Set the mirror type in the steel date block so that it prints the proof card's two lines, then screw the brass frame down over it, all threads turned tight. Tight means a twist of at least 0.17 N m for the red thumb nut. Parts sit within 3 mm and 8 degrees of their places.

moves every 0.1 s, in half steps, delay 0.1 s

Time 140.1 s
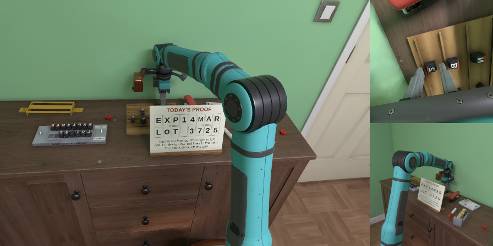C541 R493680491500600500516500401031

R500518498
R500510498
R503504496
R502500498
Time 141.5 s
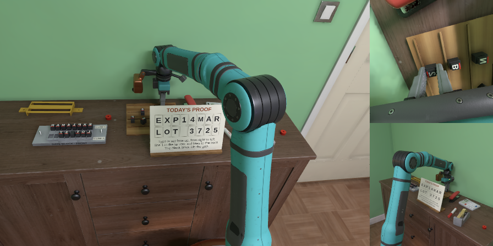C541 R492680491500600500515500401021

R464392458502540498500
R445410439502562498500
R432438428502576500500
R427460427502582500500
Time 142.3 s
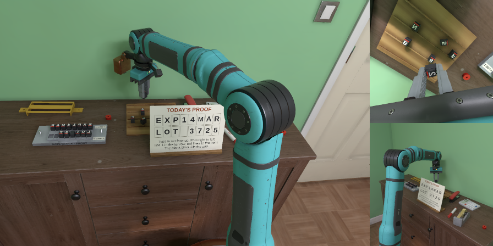C541 R473660472501600501443502418021

R420496434501586502500
R419496434501584501500
R417498437502586501500
R416498438502584501500
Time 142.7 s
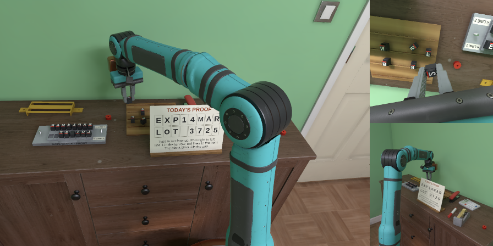C541 R458660461502600502410503456021

R415498439504586502500
R414496441503584503500
R413496443504584503500
R411496447502584502500
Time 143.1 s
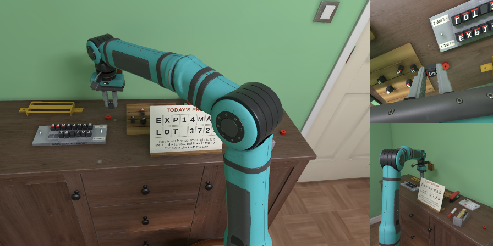C541 R443660450502600503400502505021

R410498448502586502500
R410498450503586503500
R409498451503586503500
R408496452504584503500
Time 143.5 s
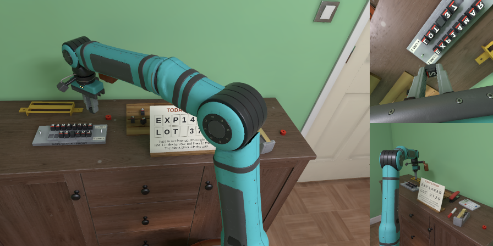C541 R428660442503600503415501553021

R406500454504584502500
R405508457503584503500
R404520459505582504500
R405534460504576505500
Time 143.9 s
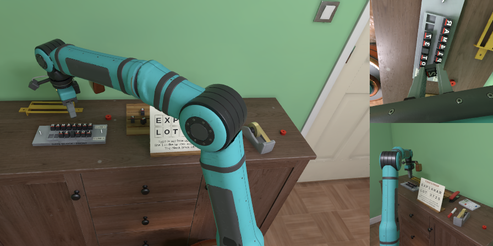C541 R413660435504600504446498584021

R418552467503560504500
R441562475501542503500
R467560485500522502500
R485546493
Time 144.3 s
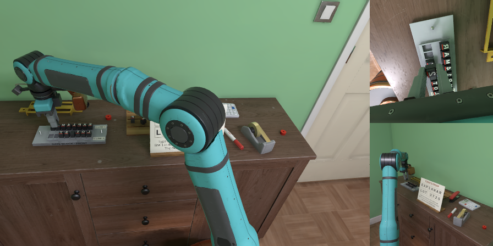C541 R399669430504600505482496598021

R496526497
hold
hold
hold
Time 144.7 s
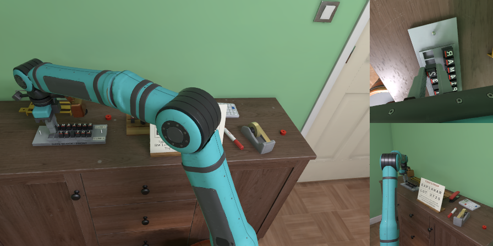C541 R396675429504600504486496599021

R502498498
R502502498
R502506498
R502510498
R502510498
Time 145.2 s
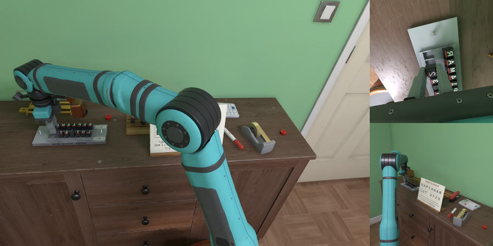C541 R396676429504600504485496599021

R502512498
R502510498
R502512498
R502510498
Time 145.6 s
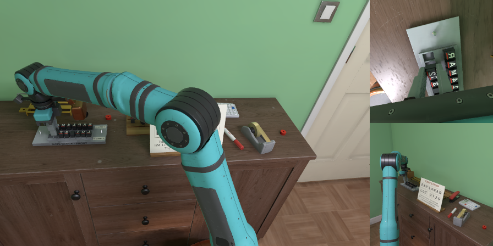C541 R397678429504600504485496599021

R500510498
R500506498
hold
R501500496
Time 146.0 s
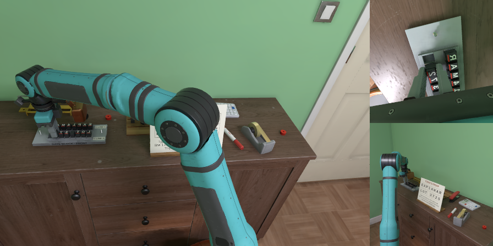C541 R396681429504600504485496599021

R499498494
R499498496500502502500
R500500498497502504500
R500504498493500505500
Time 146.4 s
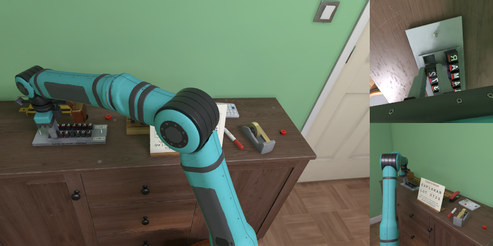C541 R396681429504600505486496599021

R502508500493500507500
R502506500493500505500
hold
hold
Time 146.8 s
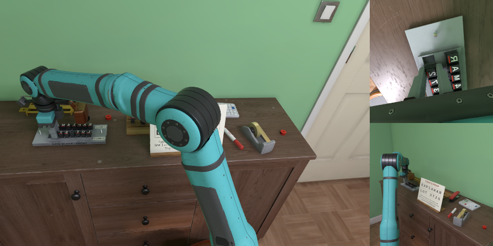C541 R396682429500600500486500599021

hold
R500498498500500502510
hold
R502498498
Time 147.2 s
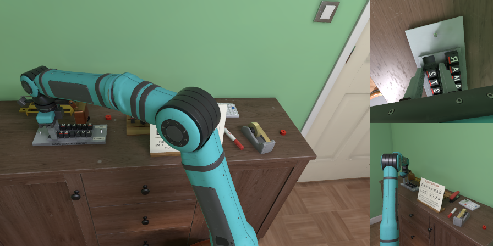C541 R396682429500600500486500599031

hold
R502494498
R502480498
R504458499500498500500
